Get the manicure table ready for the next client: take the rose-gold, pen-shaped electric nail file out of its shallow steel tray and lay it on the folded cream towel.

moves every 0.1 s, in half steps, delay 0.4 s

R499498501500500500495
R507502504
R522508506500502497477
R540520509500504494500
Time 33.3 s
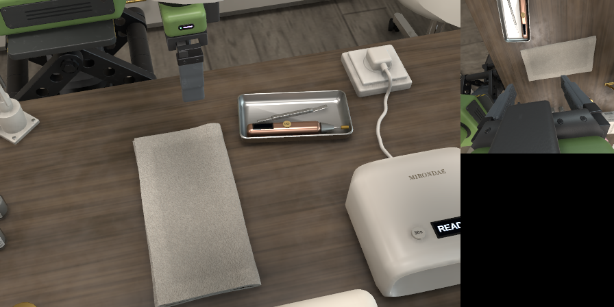C554 R484642391500600500521500402094e454551439

R555532514502506491460
R563546517502508489470
R567556518501510487466
R569562516501510487500
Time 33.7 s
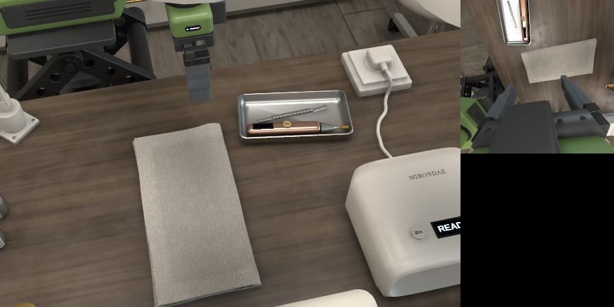C554 R487643392501600500520500402087e455552438

R566566516501510487500
R559568515502510486500
R552566514502510486500
R542560511499508489500
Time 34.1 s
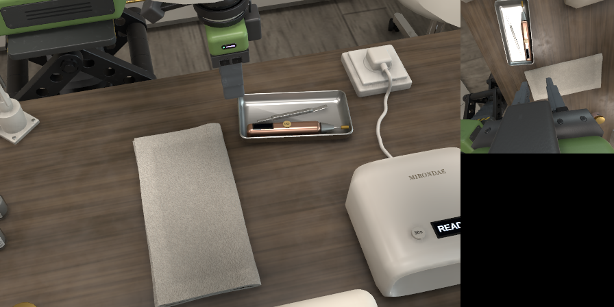C554 R502654395509600501514500401031e460557435

R532552507500506492500
R520542505500504494500
R510530504
R503518503
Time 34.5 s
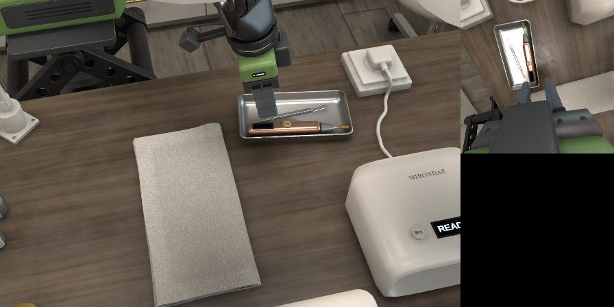C554 R514669398518598502507501400031e467567430

hold
hold
hold
hold
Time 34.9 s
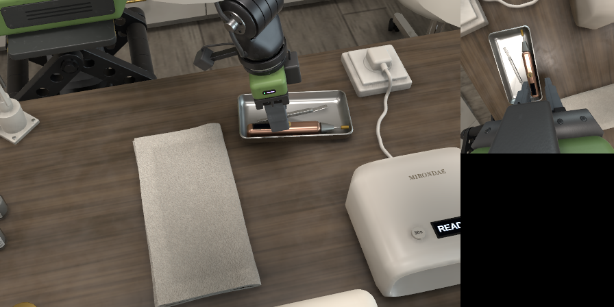C554 R518678399521598501504500400031e471574428

hold
R497494500
hold
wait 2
R500502508
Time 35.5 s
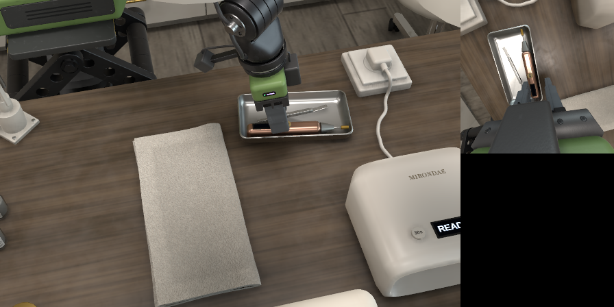C554 R518678399521598501504500400031e472574428

R504508514
R505514518
R505518518
R504522514500502500500
R502524510
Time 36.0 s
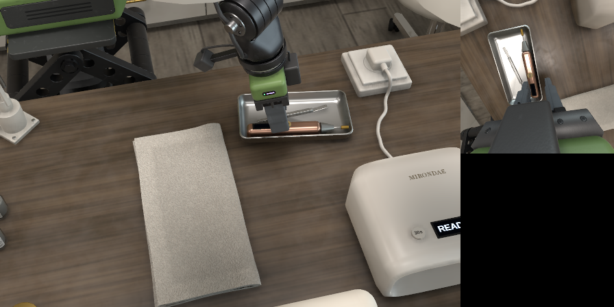C554 R518678399521598501504500400031e472574428

R500520506
R500516503
R499510501
R497504503
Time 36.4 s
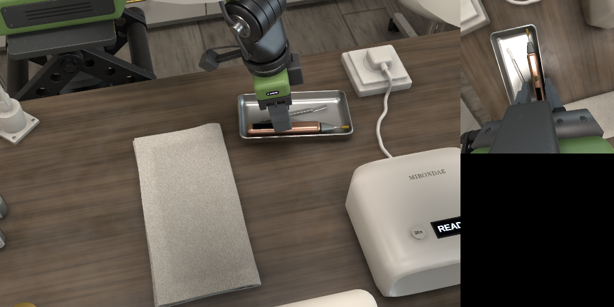C554 R520683403521598501504500400031e474576429

R498498509
R496498513
R499498513
R498500511
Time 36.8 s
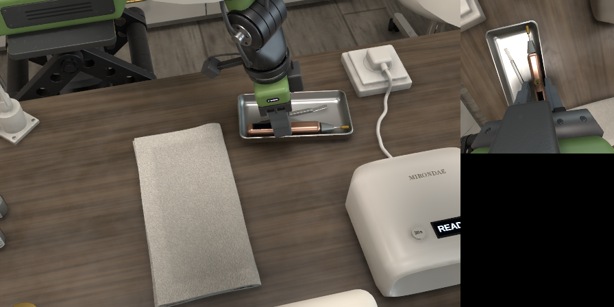C554 R520687404521598501504500400031e475579428

R498506509
R497512503
R499510501
hold
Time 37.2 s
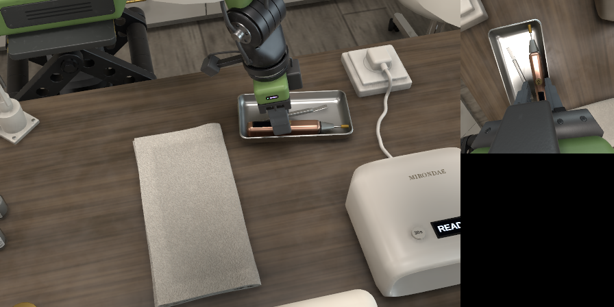C554 R520687405521598501503500400031e476579429

hold
R497498500500500500469
hold
hold
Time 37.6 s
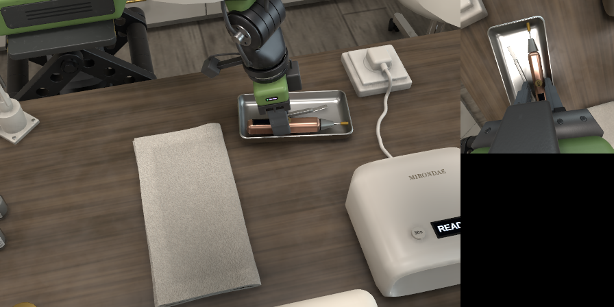C554 R520690406521598501504500400031e476580429

hold
hold
R499490501
R499482501
R499472501
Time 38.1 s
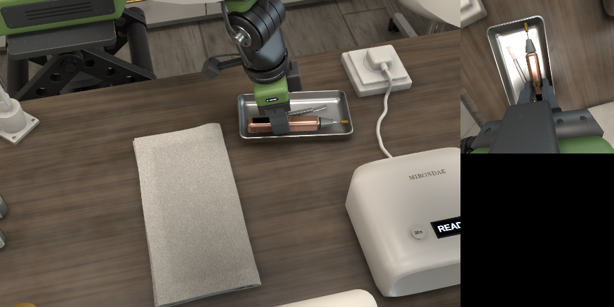C554 R520690406521598501504500400022e477580429

R497466500
R497466500
R497472500
R499484501
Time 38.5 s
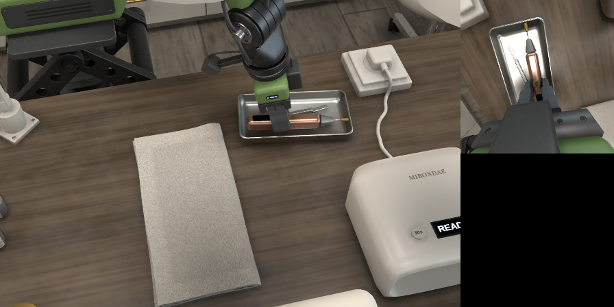C554 R520688406520598501504500400022e476579429

R499492501
hold
hold
R491492495499508499500
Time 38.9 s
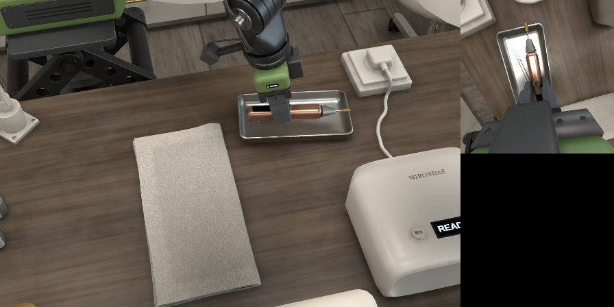C554 R520682406521598501504500400022e474575431

R485486489499516499500
R475482480501524499500
R467480473501532499500
R460480467500536500500
R457482464500536500500
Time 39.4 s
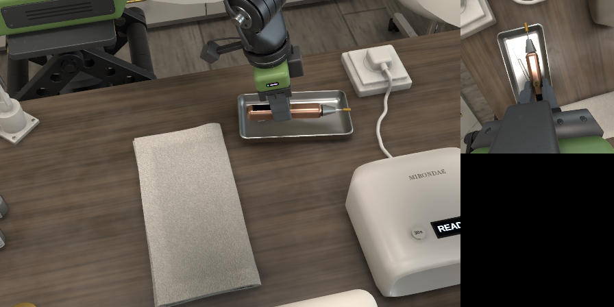C554 R520681406521598500501500400022e474574431

R454486461500536500500
R453488460500536500500
R451492461500534500500
R451494461500534500500
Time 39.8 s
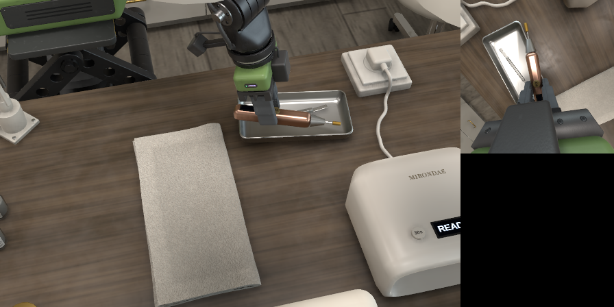C554 R513678400521598496480500402022e470570430

R453496463500536500500
R456500463500536500500
R457502464500536500500
R459504468500534500500
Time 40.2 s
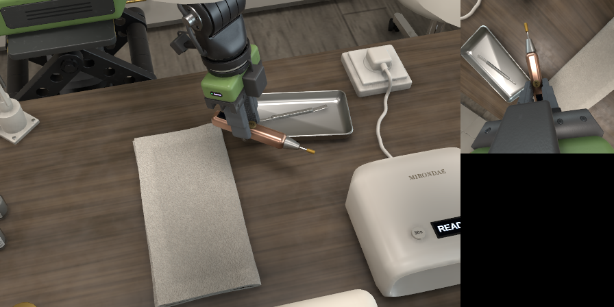C554 R504676392519598491455500411022e465568427

R460506469499534501500
R465508473499536501500e486508482
R469510475499536499500e488510484
R473512479499536499500e494512486
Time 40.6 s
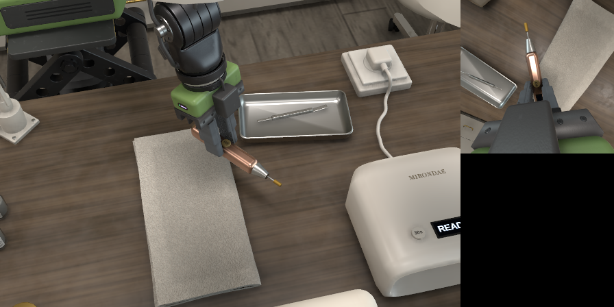C554 R495677384516598486433500426022e461568424

R475512483500534500500e498512490
R481512485500534500500
R482514490500534500500
R487514494500532500500
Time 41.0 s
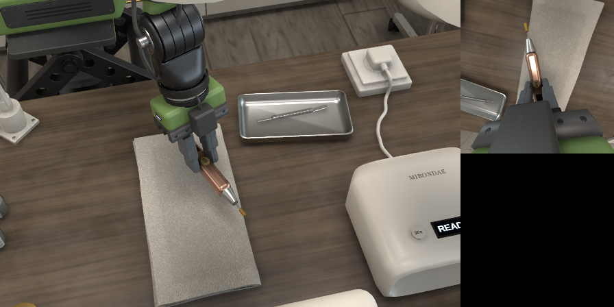C554 R487679378511598482416500446022e459569421

R490518493499522499500
R493524496499510499500
R496520499500504500500
R497512500
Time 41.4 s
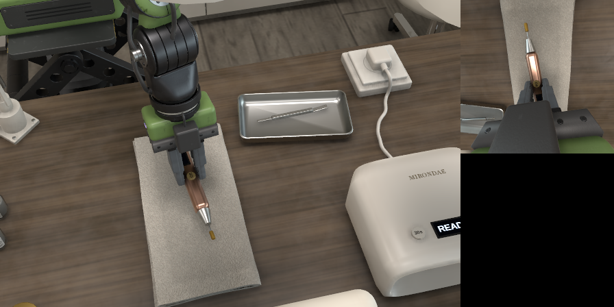C554 R483683374506598480405500469022e459573419

R499504501
R499500501
hold
hold
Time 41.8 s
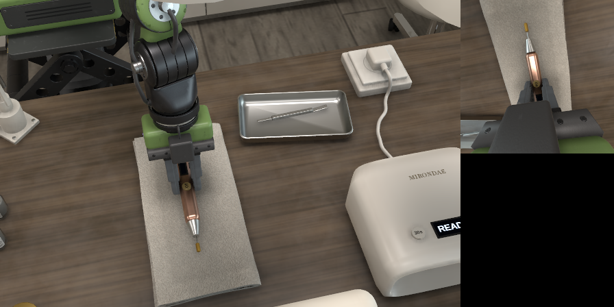C554 R481687373504598480402500480022e460576417

hold
R499498501500500500523
hold
hold
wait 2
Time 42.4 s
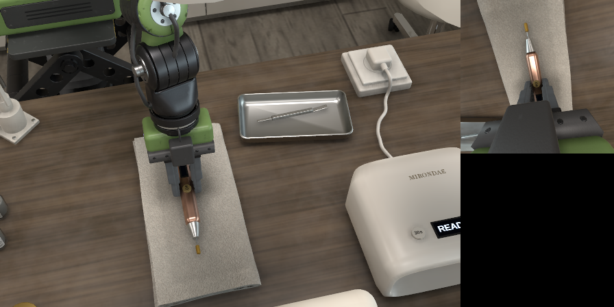C554 R481688373504598480402500480022e460577416

hold
R497492503500500500504
R496482504
R496468507500500500516
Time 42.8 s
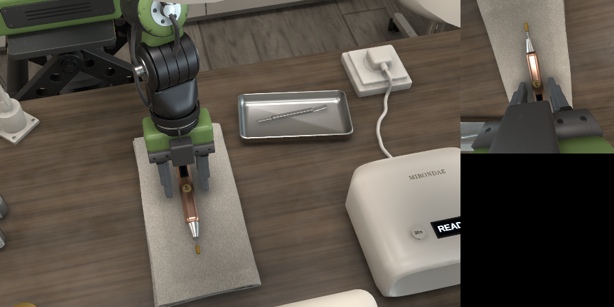C554 R481688373504598480402500480045e460577416

R495456512
R491446519500500500524
R486438528
R482432535500500500515
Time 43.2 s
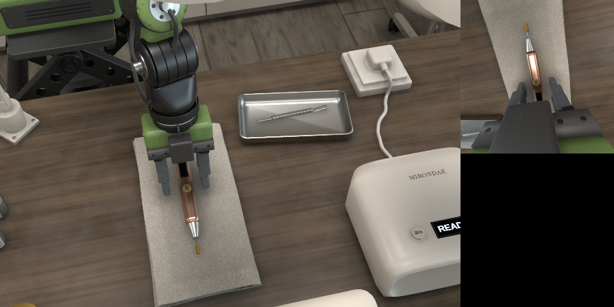C554 R481686373504598480402500480056e460576417

R478432539
R479444538
R482458532
R488474522
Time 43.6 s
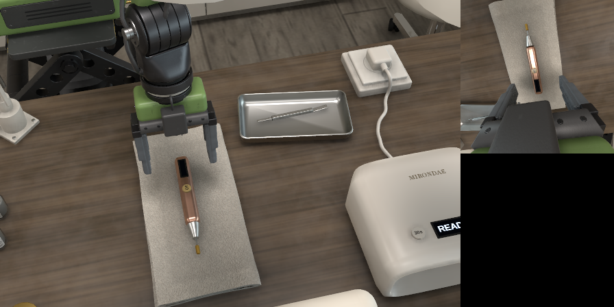C554 R479675378504598480402500480093e457567422

hold
R499496501
hold
hold
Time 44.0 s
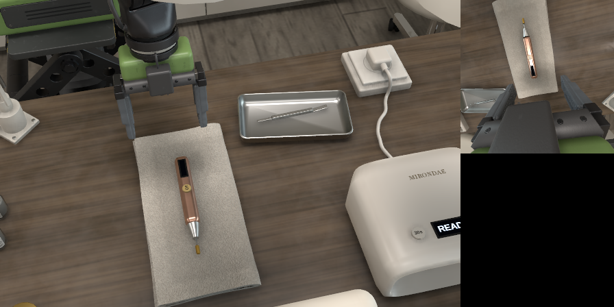C554 R475664385504598479402500480094e452556430

R499498501
hold
hold
hold
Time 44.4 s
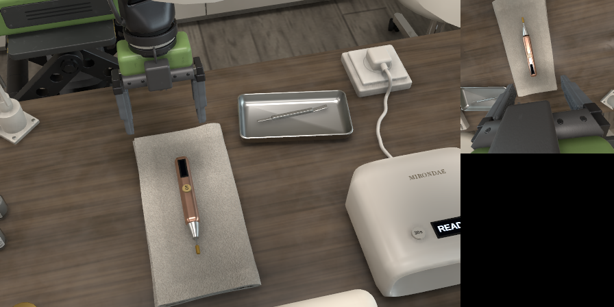C554 R475663386504598480402500480094e451555432

hold
hold
hold
hold
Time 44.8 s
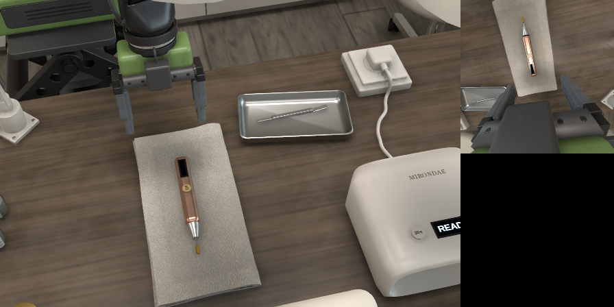C554 R475663386504598480402500480094e451555432

hold
hold
hold
hold
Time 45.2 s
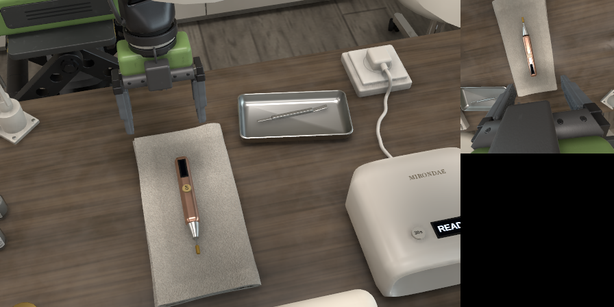C554 R475663386504598480402500480094e451555432

done
